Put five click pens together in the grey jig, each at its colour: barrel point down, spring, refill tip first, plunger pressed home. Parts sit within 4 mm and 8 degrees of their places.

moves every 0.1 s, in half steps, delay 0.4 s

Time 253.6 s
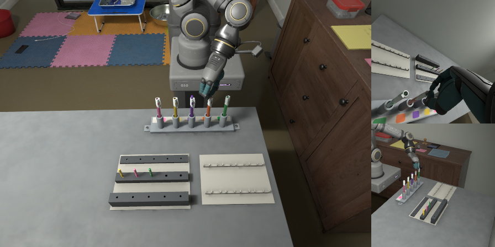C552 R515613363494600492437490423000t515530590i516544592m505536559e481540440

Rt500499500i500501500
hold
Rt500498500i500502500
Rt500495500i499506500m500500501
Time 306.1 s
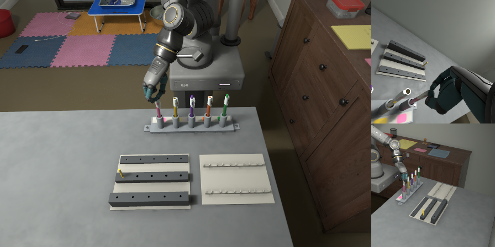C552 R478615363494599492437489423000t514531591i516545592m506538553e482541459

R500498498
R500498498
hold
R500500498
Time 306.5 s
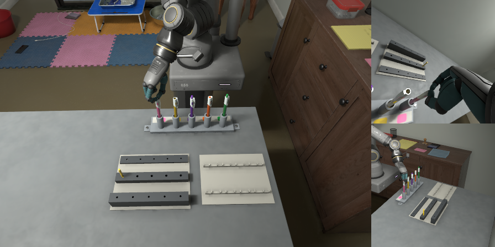C552 R478615363494599492437490423000t514531591i516545592m506538553e482541460

hold
hold
hold
R500498498
R500496498
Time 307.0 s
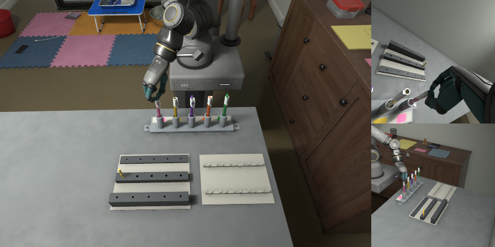C552 R478615363493599492437490423000t514531591i516545592m506538553e481542460

R500494498
R500494498
R500492498
R500492498
R500490498
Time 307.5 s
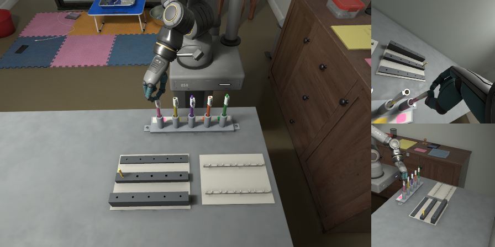C552 R478614363494599492437490423000t514531591i516545592m506538553e481542460

R500490498
hold
hold
hold
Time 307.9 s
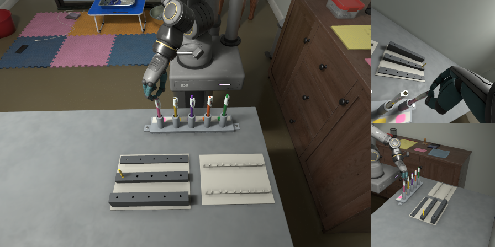C552 R478613363493599492437490423000t514531591i516545592m506538553e481542461

R500504500
R500508500
R500512500
R500512498e497500494
R500510498
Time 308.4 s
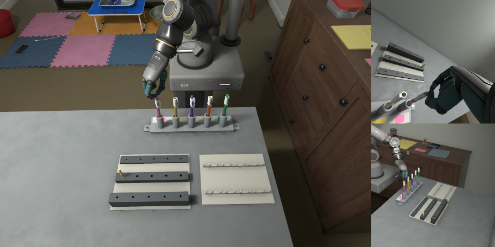C552 R478612363494599492437490423000t514531591i516545592m506538553e481542461

R498510498
R498510498
R498510498
R500508498
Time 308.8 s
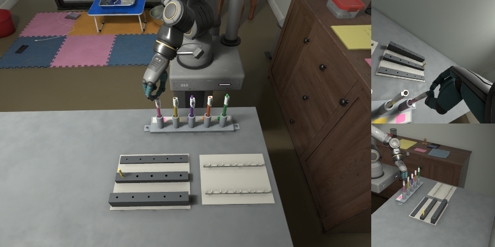C552 R478613363493599492437490423000t514531591i516545592m506538553e481542460

hold
R500506498
R500508498
Rt503516491i503485488m500500499
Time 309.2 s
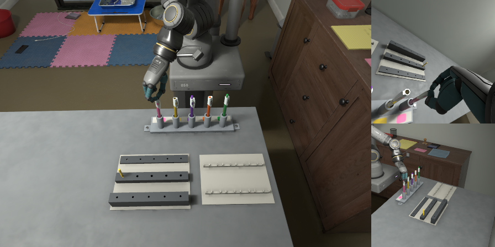C552 R478615363493599492437490423000t514531591i516545592m506538553e481542460

R500508500
R498510500
hold
R500510498
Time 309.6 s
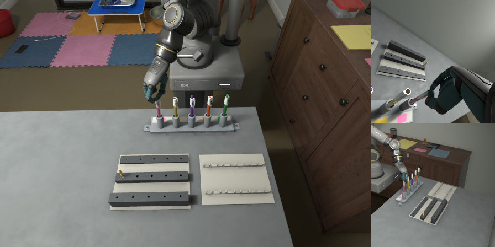C552 R478615363494599492437489423000t514531591i516545592m506538553e481542459

R500510498
hold
hold
hold
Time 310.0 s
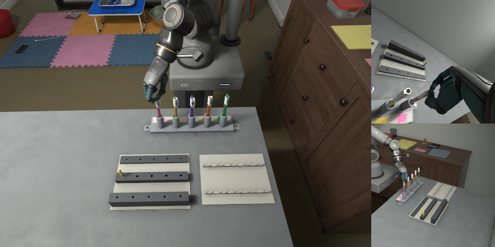C552 R478615363494599492437489423000t514531590i516545592m506538553e481542460

R498504498
R498500498
R500498498
R500496498
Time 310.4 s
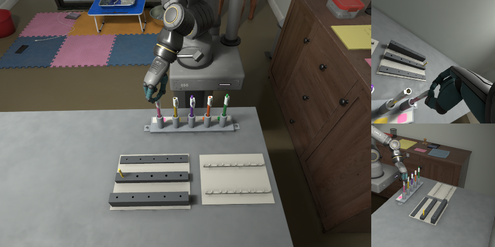C552 R478615363494599492437489423000t514531590i516545592m506538553e481542459

hold
hold
hold
R500498498
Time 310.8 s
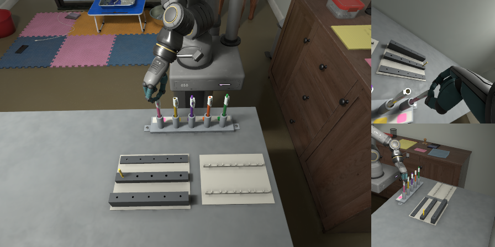C552 R478615363494599492437490423000t514531591i516545592m506538553e481542460

R500496498
R500494498
R498494498
R498492498
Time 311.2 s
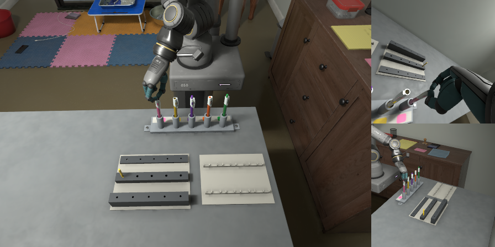C552 R478614363493599492437490423000t514531591i516545592m506538553e481542460

R500492498
R500490498
R500492498
R500494498
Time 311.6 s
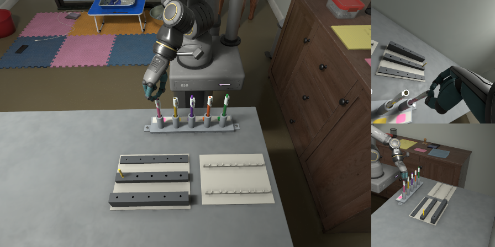C552 R478613363494599492437490423000t514531591i516545592m506538553e481542460

hold
hold
hold
R498504500
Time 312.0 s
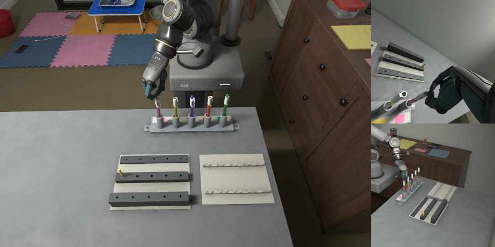C552 R478612363494599492437490423000t514531591i516545592m506538553e480543461

R496510503
hold
R498508500t502512494i502487491
Rt501504498i501495497
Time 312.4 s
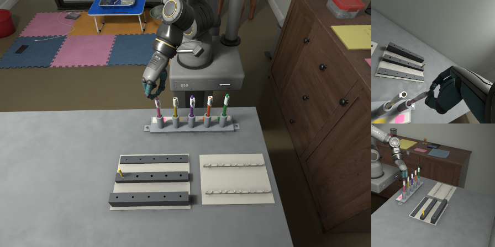C552 R478612363494599492437490423000t514531591i516545592m506538553e480543461

Rt500499500i500501500
Rt500498500i500502500
Rt500497500i500503500
Rt500497500i500503500
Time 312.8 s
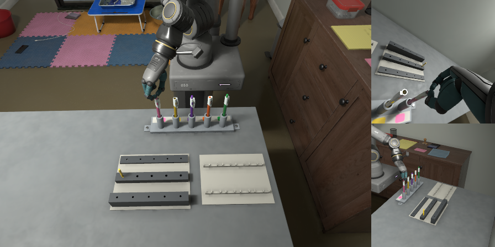C552 R477613363494599492437490423000t514531591i516545592m506538553e481542461

Rt500494500i499507500m500499504
Rt500497500m500500505
Rm500500505
Ri499502500m500500505
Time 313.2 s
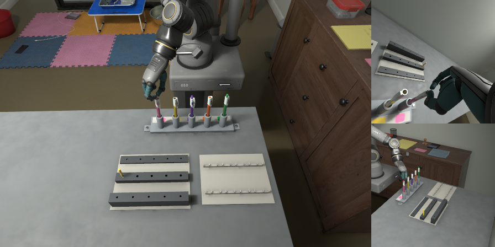C552 R477613363494599492437490423000t515529591i516547592m506538553e481542461

Rm500500504
Rm500499504
hold
R500504498
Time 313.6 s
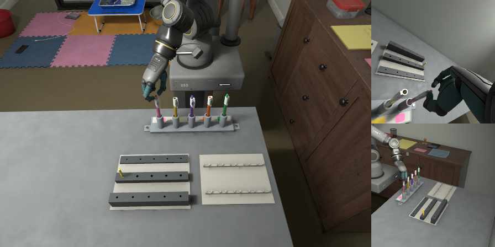C552 R477613363494599492437490423007t515526591i516553592m506537557e481542461

R502506498
hold
R500500498
R500496498
R498494498
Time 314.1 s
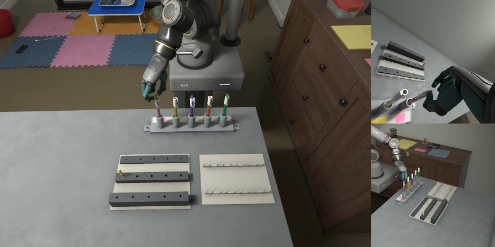C552 R477613363494599492437490423007t515526591i515553592m506536562e481542461

hold
R500498498
hold
hold
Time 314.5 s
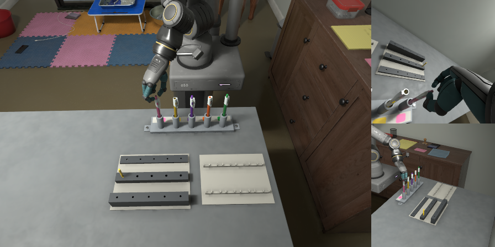C552 R477614363494599492437490423007t515526591i515553592m506536562e481542461

R498504500
R498506500
hold
R498500498
R498496498
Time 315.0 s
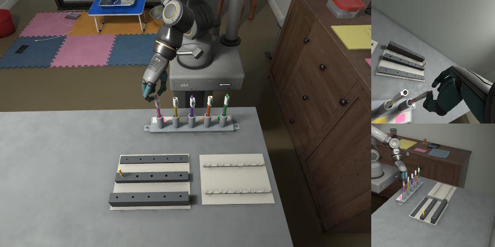C552 R478613363494599492437490423007t515526591i515553592m506536562e481542461

R500494498
hold
hold
hold
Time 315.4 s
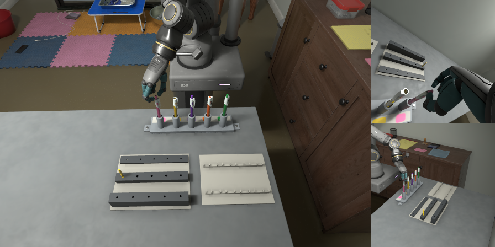C552 R477614363493599492437490423007t515526591i515553592m506536562e481542461

Rt500503500i500496500
Rt500505500i500494500
hold
Ri501494499
Rt500502499i501494499
Rt500503499i501495499
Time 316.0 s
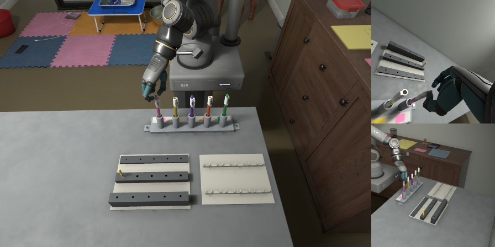C552 R477613363494599492437490423006t515526591i515553592m506536562e481542461

Rt500503500
Rt500501499i500499499
Rt500502498i500497498m500500498
Rt501502498m500500497
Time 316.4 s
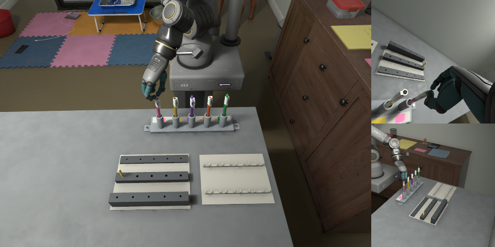C552 R477613363494599492437490423000t515531591i516546592m506536562e481542461

Rt501504498i501496498
Rm500500497
Rm500500497
hold
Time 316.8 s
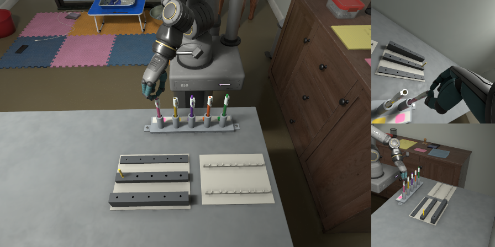C552 R477613363494599492437490423000t514531591i516545592m506536562e481542461

Rt501505498i501495498
R498502498t501510495i501491494m500501499
R498506498t502515491i503486490m500501499
R500508500t502516490i502485489m500500498
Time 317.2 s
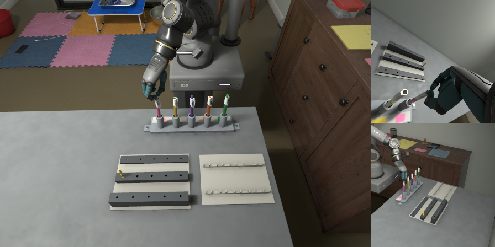C552 R477613363494599492437490423000t515530591i516544592m506536558e481542461

R500508500m500500498e495502497
R500508498m500500498
R498508498m500501498
R500508498
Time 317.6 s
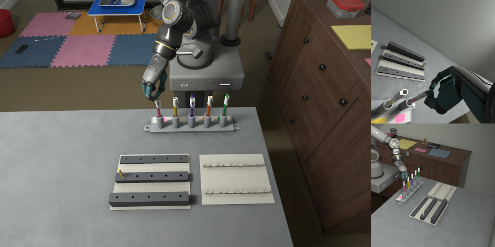C552 R477613363494599492437490423000t515531591i517544592m506537556e481542461

R500508498
hold
R500508498
hold
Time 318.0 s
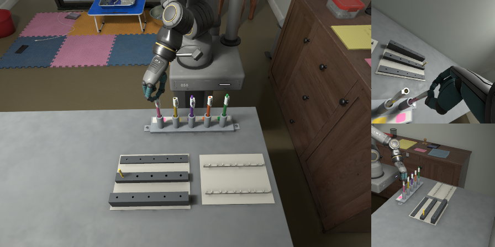C552 R477615363493599492437490423000t514531591i516544592m506537554e481542460

hold
hold
R498504500
R498500500
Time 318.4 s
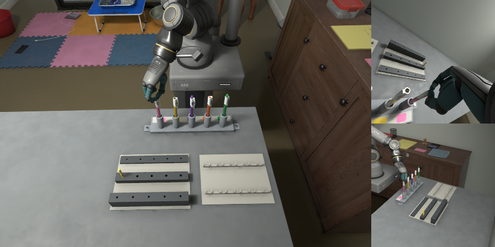C552 R477615363494599492437489423000t514531591i516544592m506538553e481542460

R500498498
R500498498
R500498498
hold
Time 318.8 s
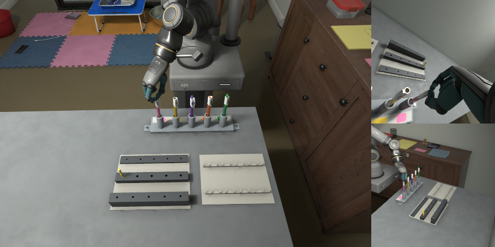C552 R477615363494599492437490423000t514531591i516544592m506538553e481542460

hold
hold
R500496498
R500492498
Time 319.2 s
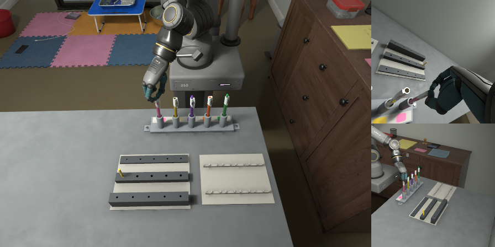C552 R477615363493599492437490423000t514531591i516544592m506538553e481542460

R500492498
R498492498
R498492500
R498490500
R500490498
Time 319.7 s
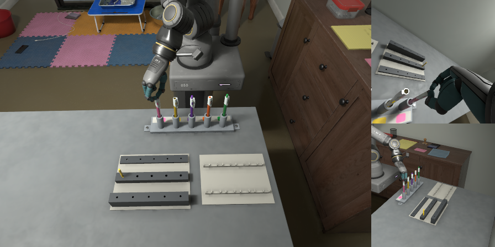C552 R477614363494599492437490423000t514531591i516544592m506538553e481542460

R500492498
Rt504516491i503485488
hold
R500498498
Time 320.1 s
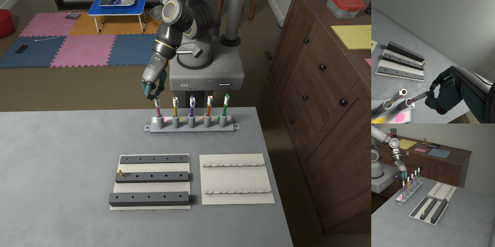C552 R477612363494599492437490423000t514531591i516544592m506538553e480543461

hold
hold
hold
hold
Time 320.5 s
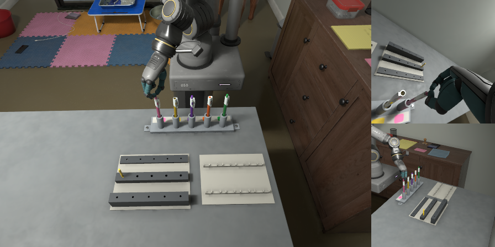C552 R477612363494599492437490423000t514531591i516544592m506538553e480543462

hold
R500498498
R500496498
R500500500
